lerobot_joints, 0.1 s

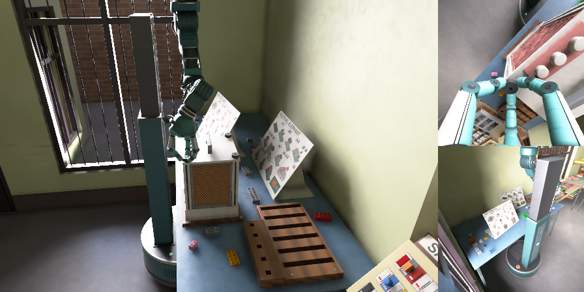R joints 87 42 68 -39 -98 -112, 36 -529 1056, 0 1 -100, 97 26 1, 22, tips 0 -19 151, 16 9 151, -17 10 152. Torso joints 828. Base. Camera 28 -1479 1565, 12 89 -44, 99 -14 -1
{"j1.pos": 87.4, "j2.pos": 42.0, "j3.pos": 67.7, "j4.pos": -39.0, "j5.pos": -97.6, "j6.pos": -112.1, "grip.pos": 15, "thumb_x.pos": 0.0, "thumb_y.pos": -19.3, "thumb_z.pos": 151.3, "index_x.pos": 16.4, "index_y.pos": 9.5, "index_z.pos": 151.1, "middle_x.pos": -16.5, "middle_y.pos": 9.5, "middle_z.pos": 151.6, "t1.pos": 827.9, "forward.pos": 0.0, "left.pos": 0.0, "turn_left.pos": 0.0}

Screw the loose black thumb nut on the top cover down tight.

{"j1.pos": 87.5, "j2.pos": 48.3, "j3.pos": 55.1, "j4.pos": -41.2, "j5.pos": -107.3, "j6.pos": -90.2, "grip.pos": 4, "thumb_x.pos": 0.0, "thumb_y.pos": -9.2, "thumb_z.pos": 146.6, "index_x.pos": 4.5, "index_y.pos": 2.1, "index_z.pos": 144.6, "middle_x.pos": -2.1, "middle_y.pos": 1.1, "middle_z.pos": 144.2, "t1.pos": 828.0, "forward.pos": 0.0, "left.pos": 0.0, "turn_left.pos": 0.0}
